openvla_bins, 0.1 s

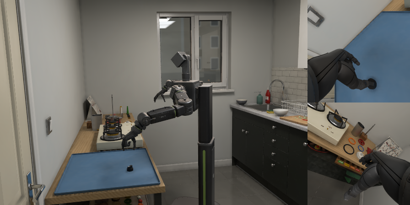R 62 -13 2655, 4 99 13, -99 3 11, 81, tips 13 -11 103, 18 89 104, 3 90 105, -10 91 102, -23 86 87. L -149 276 1563, 3 99 15, 99 -5 14, 31, tips 13 -9 104, 13 -69 106, 5 -37 62, -8 -34 56, -18 -33 50. Base. Camera 609, -3 -99 -14

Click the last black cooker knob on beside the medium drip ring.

128 128 128 128 128 128 255 128 128 128 128 128 128 128 128 128 128 128 128 128 128 128 129 139 125 127 126 128 99 128 128 128 128 128 128 128 128 128 128 128 128 128 128 128 128 128 128
